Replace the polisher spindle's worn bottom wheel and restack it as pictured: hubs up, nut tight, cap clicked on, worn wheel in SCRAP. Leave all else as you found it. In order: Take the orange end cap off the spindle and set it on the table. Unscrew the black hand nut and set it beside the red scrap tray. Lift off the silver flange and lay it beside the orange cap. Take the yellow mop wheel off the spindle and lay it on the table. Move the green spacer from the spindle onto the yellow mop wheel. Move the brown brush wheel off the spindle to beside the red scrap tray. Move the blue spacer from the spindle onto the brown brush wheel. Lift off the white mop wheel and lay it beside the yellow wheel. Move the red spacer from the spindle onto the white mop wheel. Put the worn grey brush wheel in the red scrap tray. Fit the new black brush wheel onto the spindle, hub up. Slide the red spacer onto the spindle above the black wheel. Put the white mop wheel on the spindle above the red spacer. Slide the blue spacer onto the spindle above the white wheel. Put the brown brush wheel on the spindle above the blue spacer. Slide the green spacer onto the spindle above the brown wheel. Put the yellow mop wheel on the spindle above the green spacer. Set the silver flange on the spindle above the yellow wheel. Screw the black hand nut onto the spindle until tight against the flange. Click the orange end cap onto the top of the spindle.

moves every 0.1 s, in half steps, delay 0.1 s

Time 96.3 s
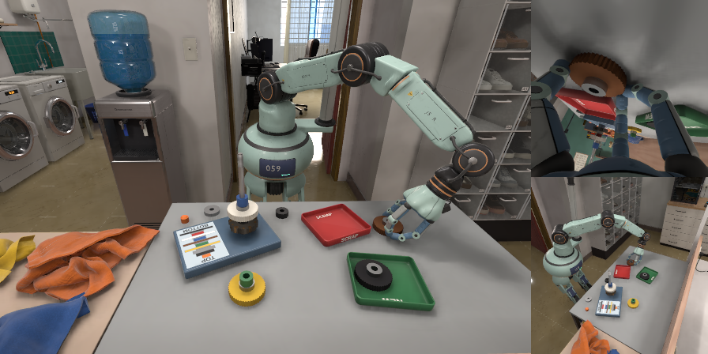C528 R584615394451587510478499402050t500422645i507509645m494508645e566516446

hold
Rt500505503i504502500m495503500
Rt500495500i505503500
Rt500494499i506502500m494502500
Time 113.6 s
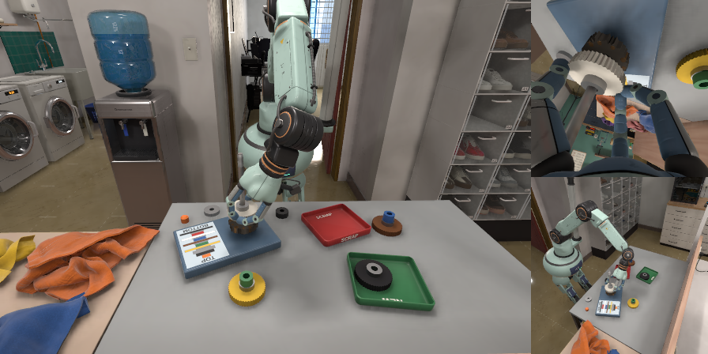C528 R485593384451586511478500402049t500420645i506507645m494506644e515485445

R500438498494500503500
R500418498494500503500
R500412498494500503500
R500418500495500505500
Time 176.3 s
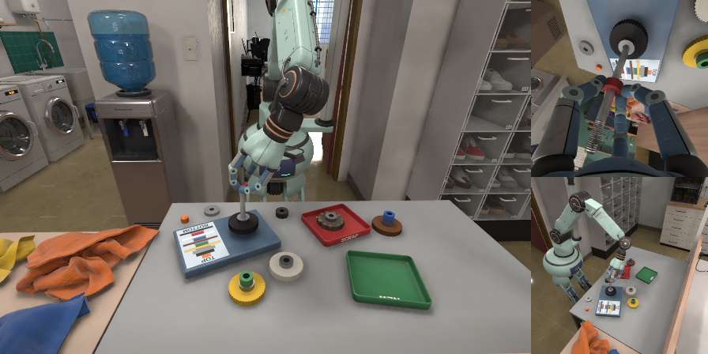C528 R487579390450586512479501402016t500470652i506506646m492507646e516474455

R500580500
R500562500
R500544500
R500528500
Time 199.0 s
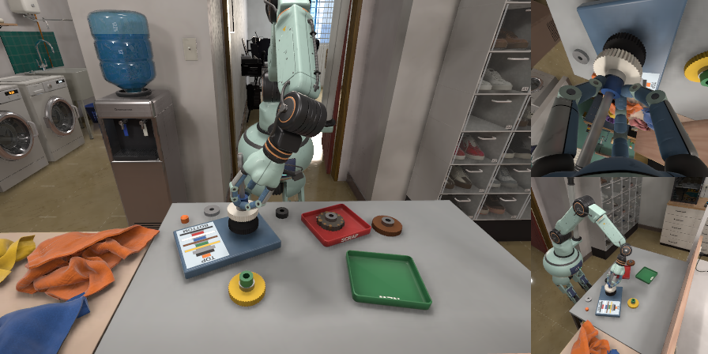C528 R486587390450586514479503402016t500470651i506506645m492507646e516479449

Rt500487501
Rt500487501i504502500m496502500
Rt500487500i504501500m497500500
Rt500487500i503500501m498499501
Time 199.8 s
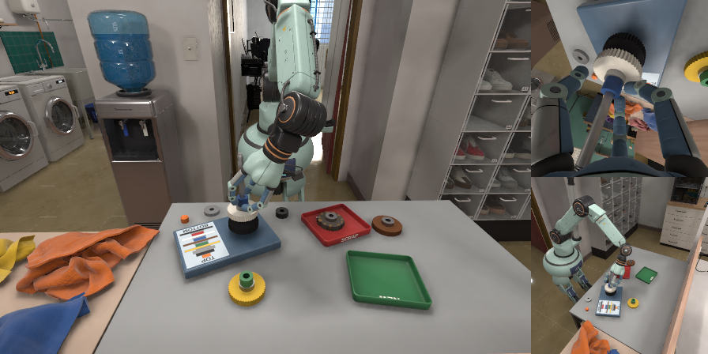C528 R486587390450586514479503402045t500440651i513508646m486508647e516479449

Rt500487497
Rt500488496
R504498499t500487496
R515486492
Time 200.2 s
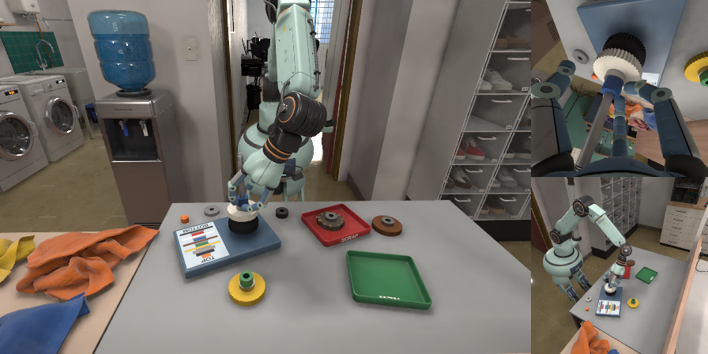C528 R486587390450586514479503402056t500424647i513508646m486508647e516479449

R532476485t500493498
R559482488t500493498
R582496493t500493497
R595510499t500493497
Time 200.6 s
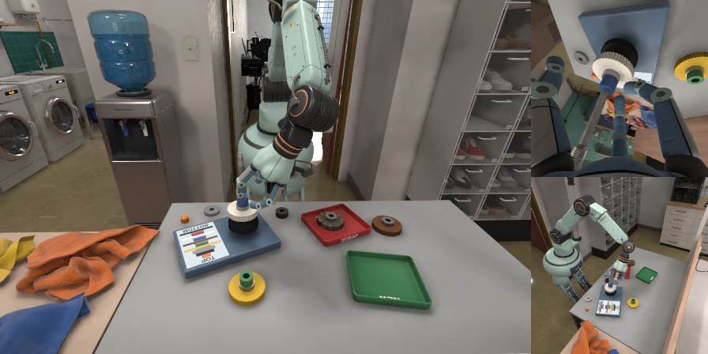C528 R494584388450586514479503402063t500412644i513508646m486508647e519479450

R602522506t500492496
R602528508498500498500
R604528508t500498499
R602528508t500502501
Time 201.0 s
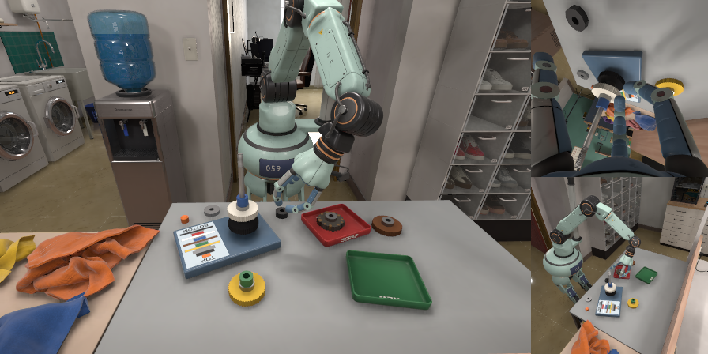C528 R515588388450586513479502402070t500402639i513508646m486508647e529483448

R602528506t500502501
R600528506t500501500
R602528508498500498500t500498499
R602526508
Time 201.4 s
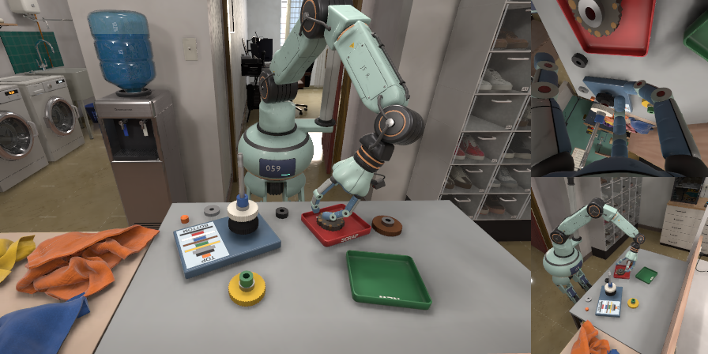C528 R538594389450586513479502402069t500404640i513508646m486508647e540489446

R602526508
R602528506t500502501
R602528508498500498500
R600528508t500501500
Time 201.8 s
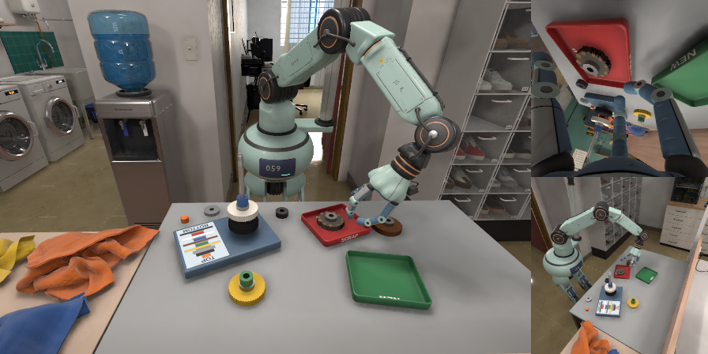C528 R563600391451586512479501402069t500403640i513508646m486508647e555501446

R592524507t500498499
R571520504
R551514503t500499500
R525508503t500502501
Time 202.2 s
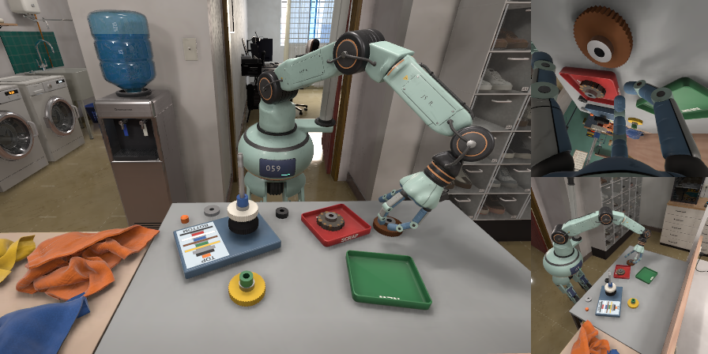C528 R579605392451586511479500402070t500402639i513508646m486508647e563510446

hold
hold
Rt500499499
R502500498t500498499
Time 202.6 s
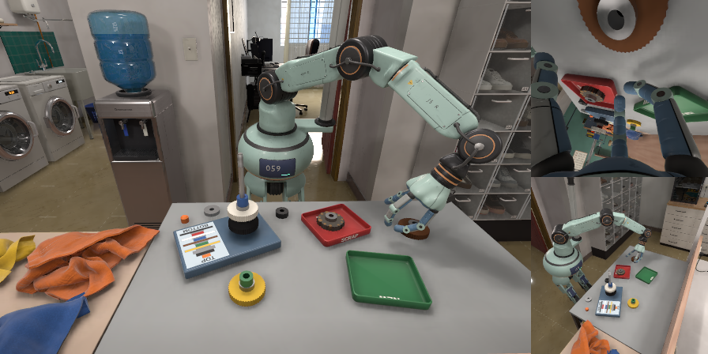C528 R583606393451587511479500402069t500404640i513508646m486508647e565512447

R514500496500496500500t500498499
R530500496500488500500
R546500496498480500500t500501501
R560500494498474500500
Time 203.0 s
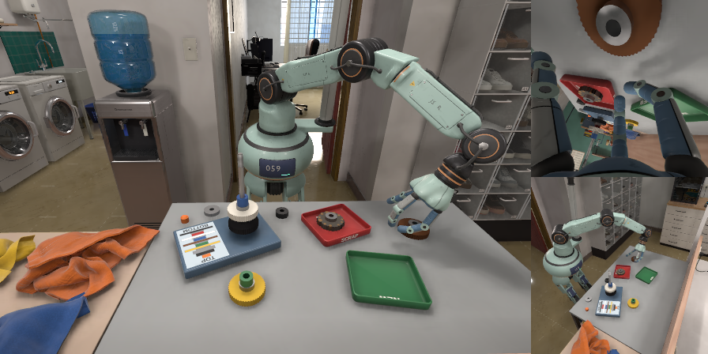C528 R586606392451587509483500402070t500402639i513508646m486508647e566514447

R563500491500474500500
R559500492500474500500t500501500
R546500494500480500500
R532500496500486500500
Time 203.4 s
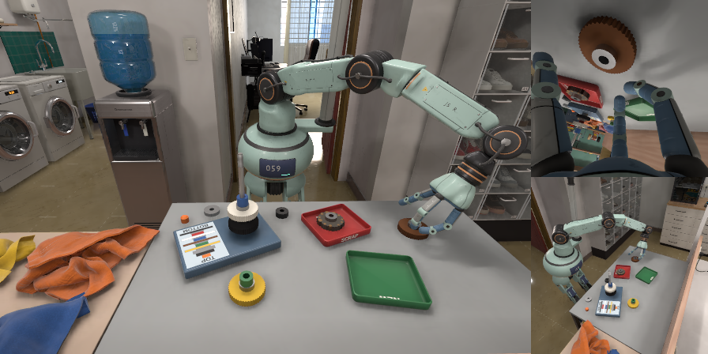C528 R599606390450587499502500400069t500403640i513508646m486508647e573522450

R516502496t500498499
R504500499
hold
Rt500501500
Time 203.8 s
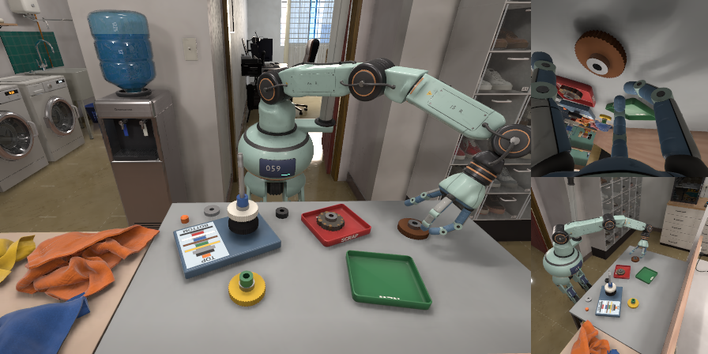C528 R603606389450587496508500400070t500402639i513508646m486508647e576526451

R500504500
R502520500
R502536500t500499500
R500540502
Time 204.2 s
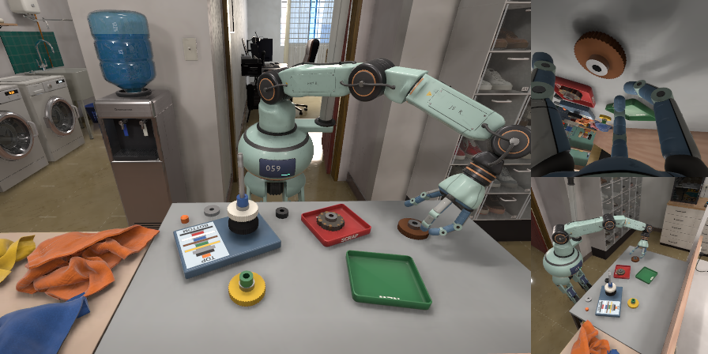C528 R603607389450587496508500400070t500403639i513508646m486508647e576528451

R501534504
R501520504t500502501
R500508502
Rt500501500i502499501
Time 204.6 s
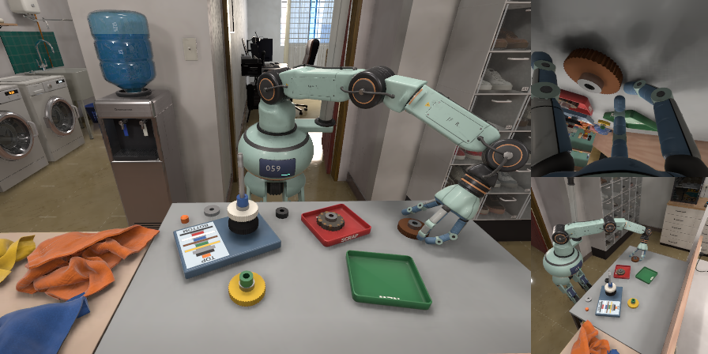C528 R603614390450587496508500400069t500403640i512508646m486508647e577532451

Rt500499499i504498502
Rt500510505i503499501m506496499
Rt500510505i502500501m510494495
R500502500500498500500t500510504i491493495m510494495
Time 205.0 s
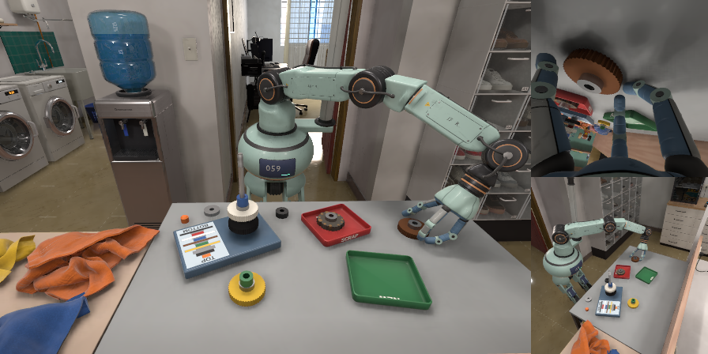C528 R603614390450587496508500400063t500409643i512508646m489506646e577532451

Rt500508502i490493494m509494494
Rt500508502i492494495m508495495
Rt500511503
Rt500514504m506496497
Rt500518504
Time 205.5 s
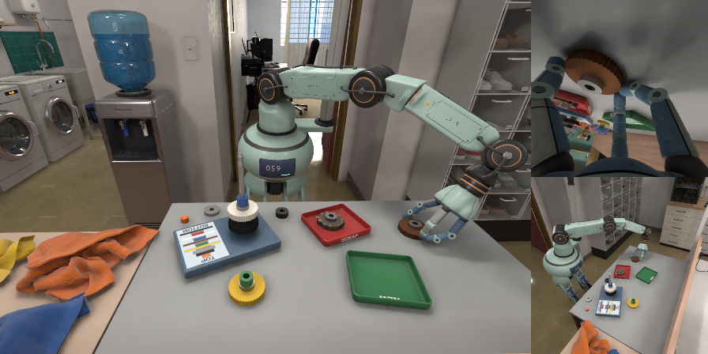C528 R603614390450587496509500400050t500415644i508503644m496503643e577531451

Rt500521505m506495496
Rt500524505m508491493
Rt500524504m507491494
Rt500524504
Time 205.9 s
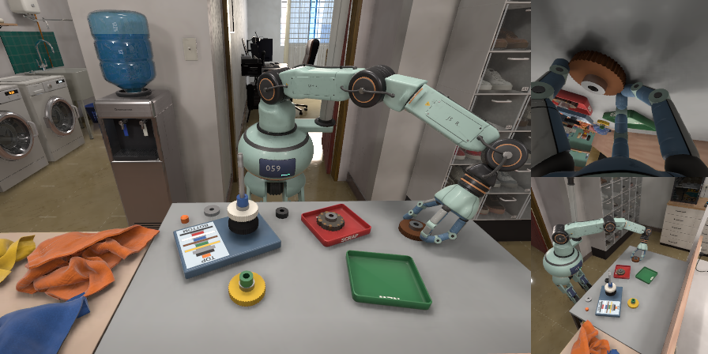C528 R603614390450587496509500400049t500421645i508507644m496507644e577531451

Rt500524504i495492496m506489494
R500498500t500524503i496491496
R498478500
R494454499
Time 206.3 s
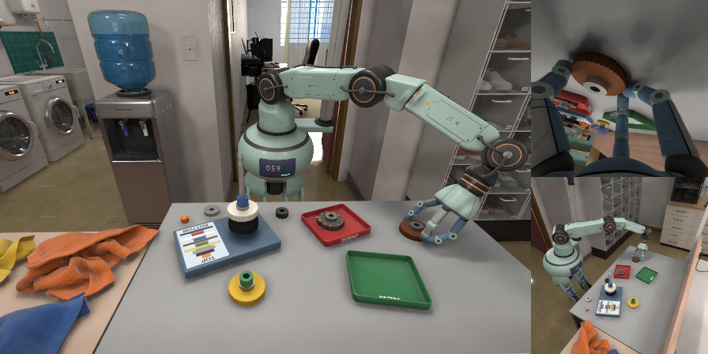C528 R603614390450587496509500400050t500424646i509510645m496510644e576529451

R471436498500502500500
R445432498500506500500
R424434494500508500500
R410440494502508500500
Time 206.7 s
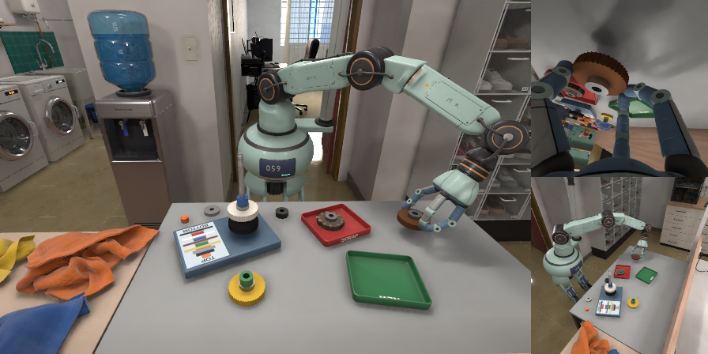C528 R595600389450587496506499400050t500425646i509510645m496510644e569511450

R406442495502506500500
R406442495500506500500
R406442493500508502500
R406442493502508502500
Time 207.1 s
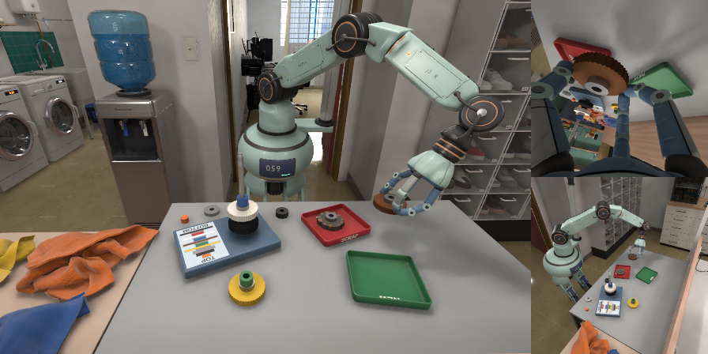C528 R577589388451587498502499400050t500425646i509510645m496510644e559497451

R406442493500508502500
R406442493500508500500
R408442495500508500500
R408444495500508502500
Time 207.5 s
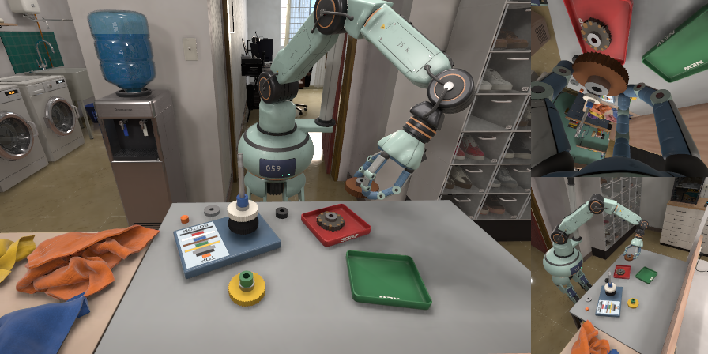C528 R557577387451587501496500400050t500425646i509510645m496510644e547484453

R406444493500506502500
R406446493502506502500
R404448493502508502500
R402452493500508500500
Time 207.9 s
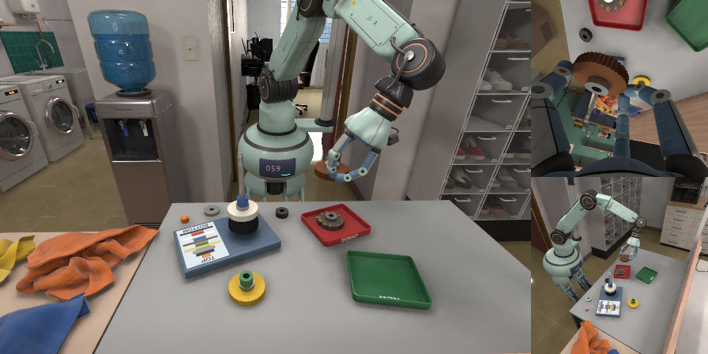C528 R533563386450587505490500400050t500425646i509510645m496510644e533474457

R402456493500508500500
R400460494500508502500
R398466494500508502500
R396468492500506502500
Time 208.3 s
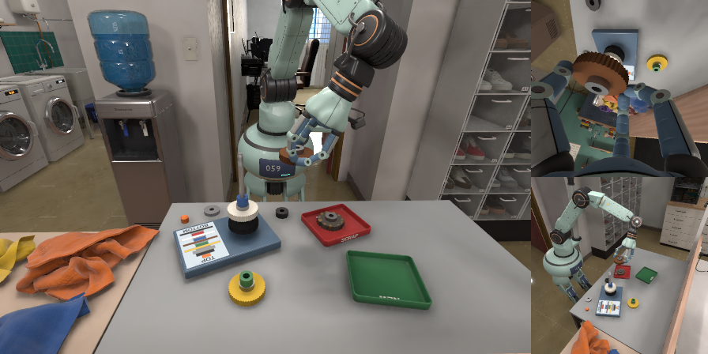C528 R514555385451587508485500401050t500425646i509510645m496510644e525471459

R396472492500506502500
R402476493500506500500
R423482495500506500500
R447488497
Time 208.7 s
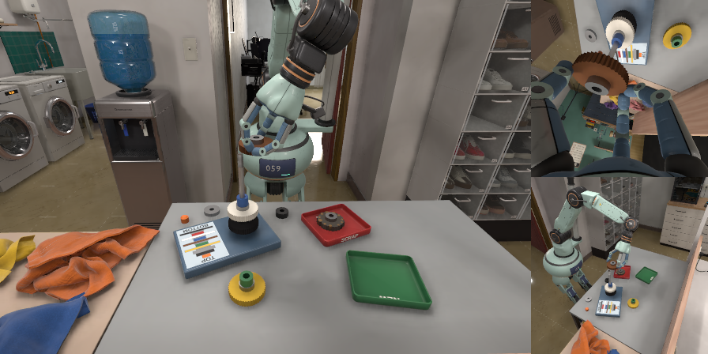C528 R492549383452587510480500402050t500425646i509510645m496510644e517469460

R474494500
hold
R500498500
hold
